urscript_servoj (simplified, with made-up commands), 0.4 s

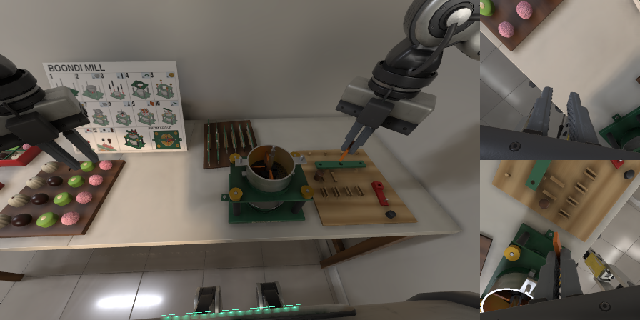R joints 106 65 -89 124 -76 99 -75, 347 -250 1061, 0 -1 -100, -71 -70 1, 4. L joints 126 72 -111 124 -74 95 -94, 341 290 1061, 1 0 -100, 57 -82 0, 20. Torso joints 425. Base. Camera 118 -5 1295, 66 -4 -75, -6 -100 0
right: servoj([1.8554, 1.1358, -1.5578, 2.1590, -1.3217, 1.7353, -1.3081])
right: rq_move(246)
left: servoj([2.1976, 1.2550, -1.9344, 2.1625, -1.2908, 1.6592, -1.6470])
left: rq_move(208)
set_torso([0.425])
set_base([0.000, 0.000, 0.0000])

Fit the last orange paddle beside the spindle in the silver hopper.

right: servoj([2.0447, 0.7904, -1.5508, 2.0095, -1.1113, 1.7486, -0.5335])
right: rq_move(255)
left: servoj([2.2000, 1.2551, -1.9329, 2.1612, -1.2878, 1.6615, -1.6477])
set_torso([0.424])
set_base([0.000, 0.000, -0.0001])
